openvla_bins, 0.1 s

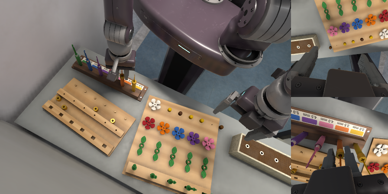R -90 -83 632, -10 40 91, 100 6 8, 24. L 243 69 456, -9 41 91, -71 -67 23, 94. Base. Camera 663, 10 -41 -91

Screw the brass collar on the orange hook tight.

128 128 128 129 126 124 87 128 128 128 128 128 128 255 128 128 128
